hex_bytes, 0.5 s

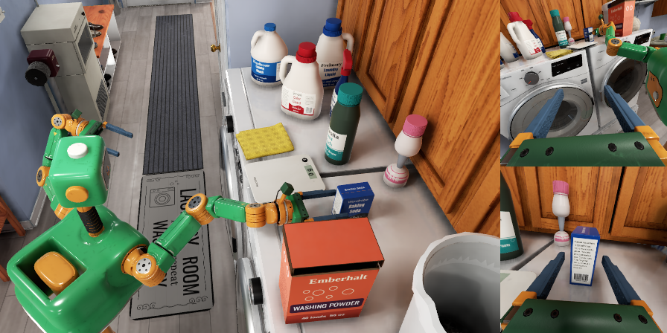R 231 801 665, 97 7 22, 22 0 -98, 74. L -444 861 988, 93 21 -29, -31 10 -94, 80. Camera 2240, 0 70 71, 100 1 0

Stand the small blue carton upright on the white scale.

8BB80393077A77D8061488018027FF800800800000
